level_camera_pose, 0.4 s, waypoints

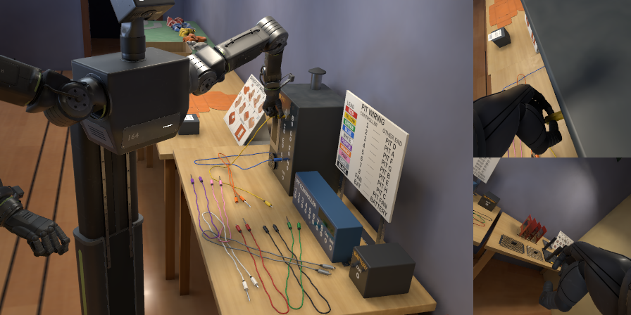R -340 649 873, 33 94 -10, 90 -34 -28, 13, tips 14 22 91, 14 58 91, 6 37 62, -9 34 56, -18 33 50. L 213 708 1915, 43 83 -37, 34 -53 -78, 2, tips 13 -28 89, 16 -47 91, 5 -38 53, -9 -36 47, -19 -35 43. Base. Camera 994, 2 42 91, 100 -5 0
R415662468533594490590466472013t500500500i500500500m500500500r500500500l500500500 L553677729543583463534447422002t500500500i500500500m500500500r500500500l500500500 B500500500

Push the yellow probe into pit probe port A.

Ri500499500l500500499 L555677729541585467535452420000t506484492i503514491
